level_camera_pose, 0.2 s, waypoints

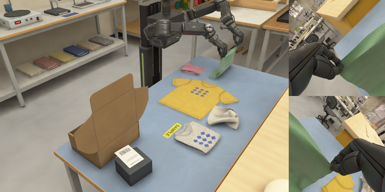R 482 700 1525, 11 99 -7, 84 -13 -53, 0, tips 12 32 105, 16 42 105, 4 41 105, -10 38 102, -23 40 92. L 635 699 1705, 10 99 -9, -70 13 70, 0, tips 13 -38 102, 19 -43 105, 3 -36 104, -11 -38 102, -23 -40 92. Base. Camera 882, -2 55 84, 100 4 0
R620675631511599493584487447000t500500500i500500500m500500500r500500500l500500500 L659675676510599491430513570000t500500500i500500500m500500500r500500500l500500500 B500500500

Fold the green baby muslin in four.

R624679628511599493584486447000t503521491i500488495m500496498 L662679673510599491430514570000t501489495i498508496m501503499r500499500
